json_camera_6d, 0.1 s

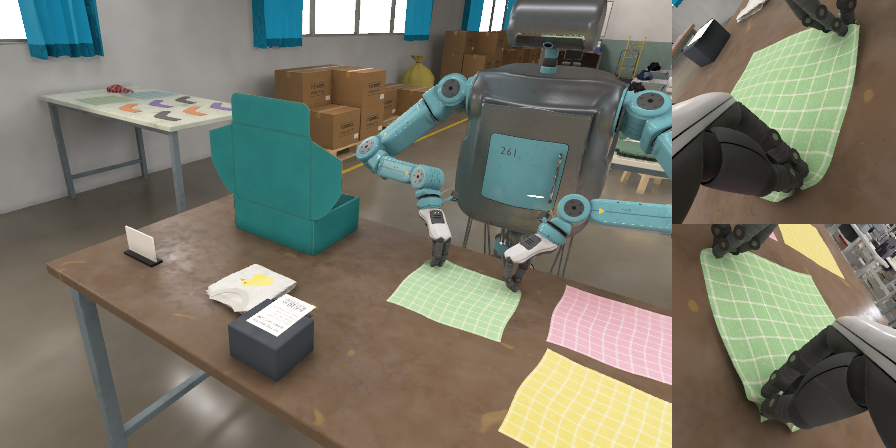R 265 98 1197, -3 92 39, 11 39 -91, 0, tips 16 39 125, 24 51 126, 5 49 126. L 429 148 1103, -5 91 41, 96 -7 27, 0, tips 15 -45 125, 25 -47 125, 5 -46 125. Base. Camera 1395, 3 -91 -42
{"right": {"position": [0.265, 0.098, 1.197], "rotation": [0.993, -0.015, 0.115, 0.112, 0.393, -0.913], "gripper": 0.000, "thumb": [0.016, 0.039, 0.125], "index": [0.024, 0.051, 0.126], "middle": [0.005, 0.049, 0.126]}, "left": {"position": [0.429, 0.148, 1.103], "rotation": [-0.279, -0.409, 0.869, 0.959, -0.073, 0.273], "gripper": 0.000, "thumb": [0.015, -0.045, 0.125], "index": [0.025, -0.047, 0.125], "middle": [0.005, -0.046, 0.125]}, "base": [0.000, 0.000, 0.000]}

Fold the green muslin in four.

{"right": {"position": [0.265, 0.098, 1.196], "rotation": [0.993, -0.016, 0.114, 0.111, 0.394, -0.913], "gripper": 0.000, "thumb": [0.017, 0.061, 0.117], "index": [0.020, 0.037, 0.120], "middle": [0.005, 0.040, 0.122]}, "left": {"position": [0.430, 0.146, 1.101], "rotation": [-0.279, -0.410, 0.868, 0.959, -0.075, 0.273], "gripper": 0.000, "thumb": [0.017, -0.064, 0.117], "index": [0.019, -0.035, 0.119], "middle": [0.005, -0.040, 0.122]}, "base": [0.000, 0.000, 0.000]}
